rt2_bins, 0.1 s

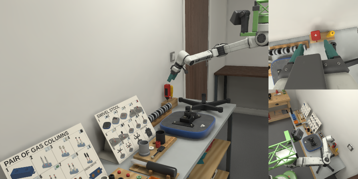R 999 136 277, 50 0 -87, 0 -100 0, 72. Base. Camera 157 1951 729, 54 -80 -25, -84 -54 -6

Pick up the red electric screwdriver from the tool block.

0 128 128 128 128 128 128 59 128 128 128
